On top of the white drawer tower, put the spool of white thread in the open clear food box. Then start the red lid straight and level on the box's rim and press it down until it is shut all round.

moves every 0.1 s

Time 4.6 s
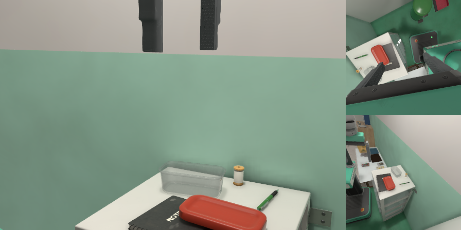C512 R506504371500600500438500421110e422454336

R500500500500500500460
R502503507500498499460
R505509518501494498460
R510516532501488497500
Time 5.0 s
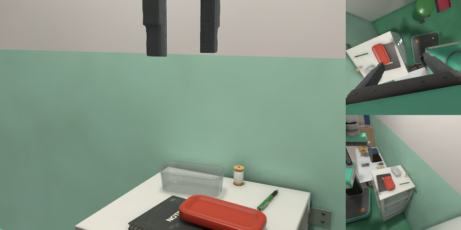C512 R507506374501600500441501419110e423454336

R513522542502484496500
R516525550502482496460
R516526553502481495460
R516527555503481494460
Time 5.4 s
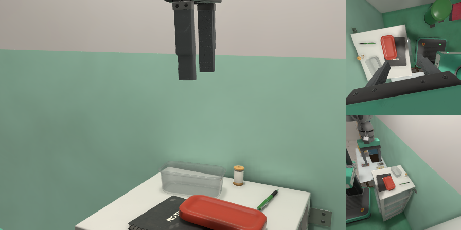C512 R513516394506600503463505407073e430456341

R516527555503480494467
R516527554503480494500
R517527554503481494500
R517528555503481494500
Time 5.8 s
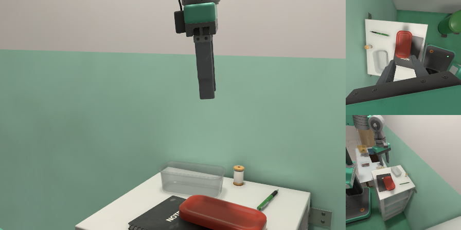C512 R520526414511599508488510401045e438459349

R517527555503480494500
R517528554502480493500
R518529553502481493500
R518530552502481493500
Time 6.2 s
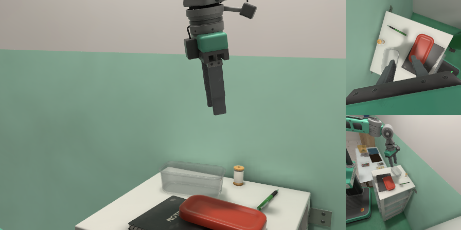C512 R526537434516598514514511402045e446465360

R518532552502481493500
R518534551501480492500
R518535549501481491500
R519537546501481491500
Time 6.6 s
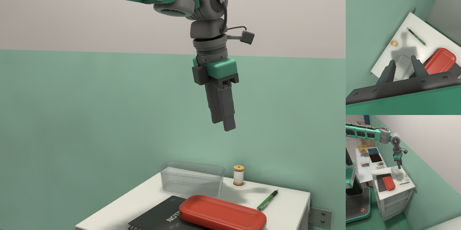C512 R533550453521596519540509409045e454474372

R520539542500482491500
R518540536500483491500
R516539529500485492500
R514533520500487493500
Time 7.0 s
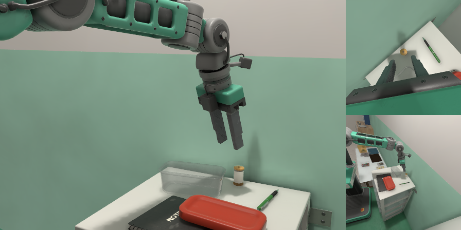C512 R539565466526594523559503419045e460486381

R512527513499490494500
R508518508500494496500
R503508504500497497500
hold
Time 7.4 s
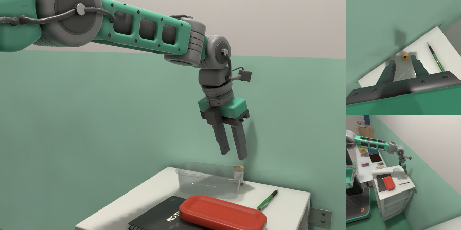C512 R542571469528593524565500424045e462491384

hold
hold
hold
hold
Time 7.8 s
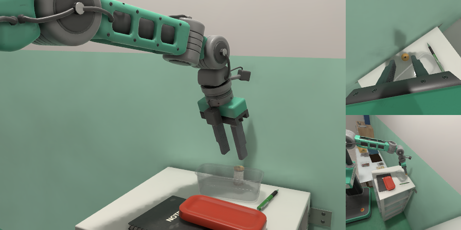C512 R542571469529593524565500424045e461491384

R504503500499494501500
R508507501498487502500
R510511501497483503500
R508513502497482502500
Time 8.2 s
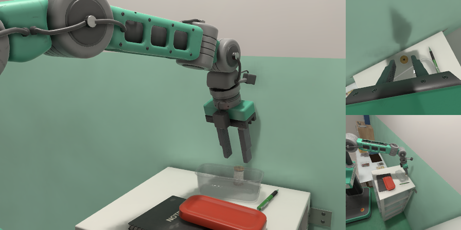C512 R544574470522594525577499436045e466495384

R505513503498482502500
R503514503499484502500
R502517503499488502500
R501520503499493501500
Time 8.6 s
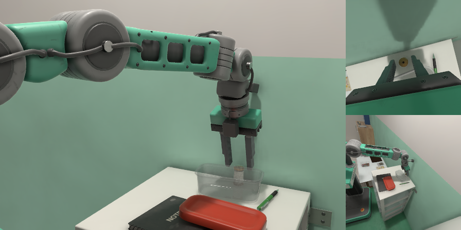C512 R545580471515595527587500452045e471503385

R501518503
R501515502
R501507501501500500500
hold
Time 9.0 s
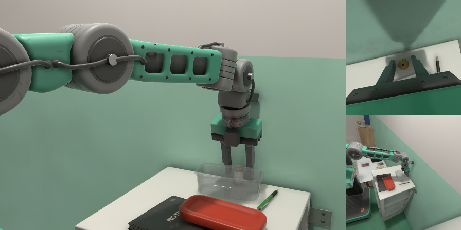C512 R546585471514595527588500453045e473508386

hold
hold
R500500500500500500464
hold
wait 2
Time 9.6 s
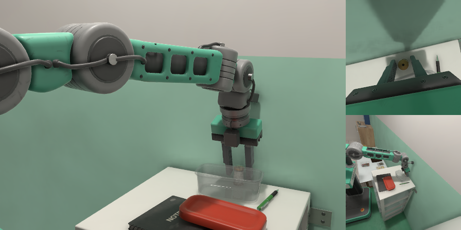C512 R546585471514595527588500453036e473508386

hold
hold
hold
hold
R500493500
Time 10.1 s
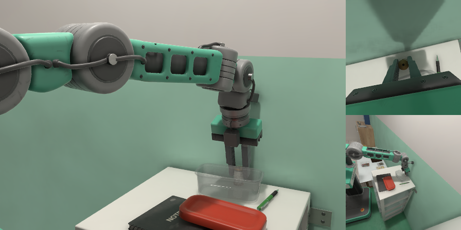C512 R546585471514595527588500453025e473508386

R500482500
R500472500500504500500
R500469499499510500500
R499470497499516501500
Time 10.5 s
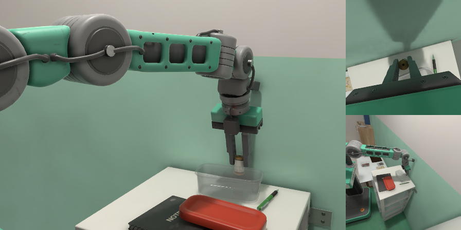C512 R546576471516595526586500448025e472504386

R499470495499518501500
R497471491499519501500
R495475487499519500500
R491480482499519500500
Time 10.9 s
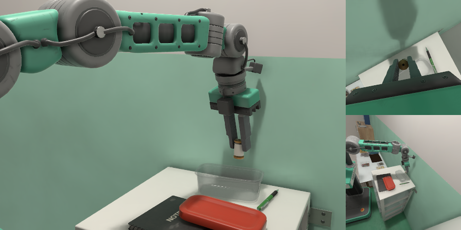C512 R545566469520596521570501429025e467497386

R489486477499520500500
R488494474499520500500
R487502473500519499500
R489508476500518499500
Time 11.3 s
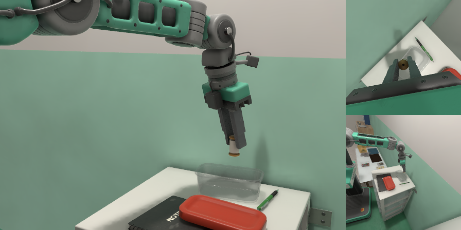C512 R541563460526595515550500413025e460486382

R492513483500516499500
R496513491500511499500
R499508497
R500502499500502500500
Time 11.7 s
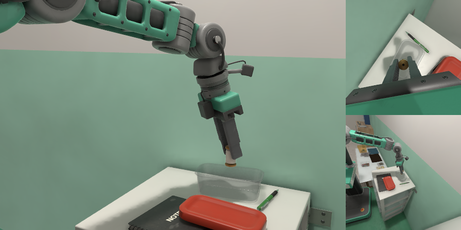C512 R538567455529595511536500407025e457483380

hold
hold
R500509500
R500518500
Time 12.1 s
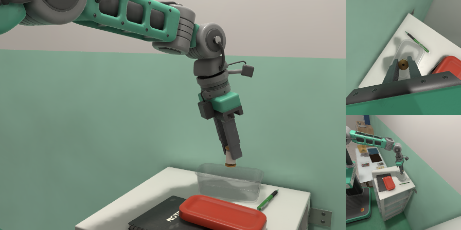C512 R538568455529595511535500406025e458484381

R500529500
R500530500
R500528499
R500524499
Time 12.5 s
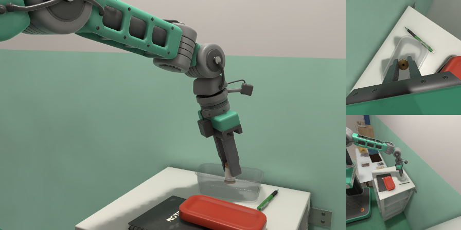C512 R538579455529595511535500406025e459488382

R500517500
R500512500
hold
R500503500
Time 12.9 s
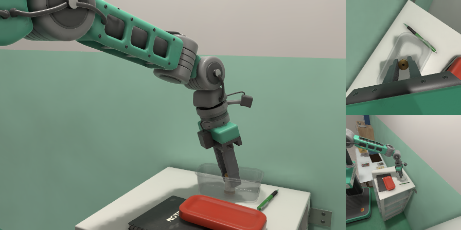C512 R539584455529595511535500406025e460489383

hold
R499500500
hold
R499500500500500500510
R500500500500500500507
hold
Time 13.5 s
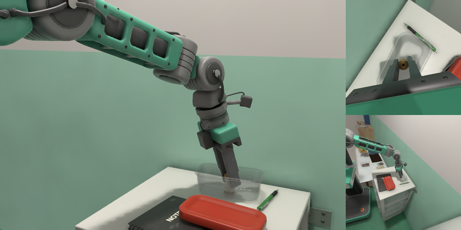C512 R538584455529595511535500406025e460489383

hold
hold
hold
R500495500
R500486500
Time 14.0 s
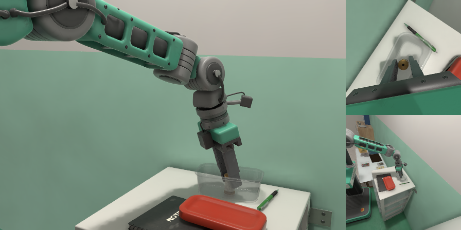C512 R538584455529595511535500406032e460489383

R500479500500502501500
R499477499499506504500
R498480499499510506500
R499482499498513508500
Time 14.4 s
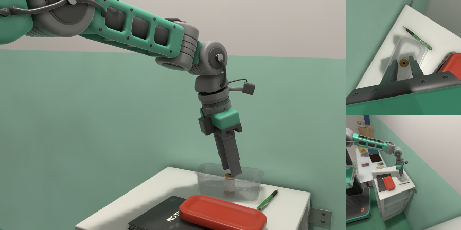C512 R538576455526596508528501404032e460488383

R499484498498514508500
R499484499497514508500
R499488499498511506500
R499493500499506504500
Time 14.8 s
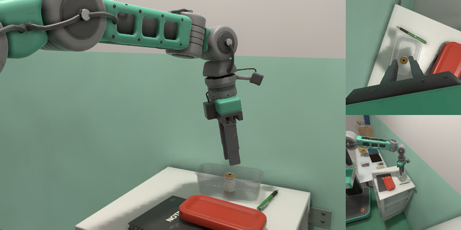C512 R538570455517599502511500401032e463494387

hold
hold
hold
R496501487500505501540
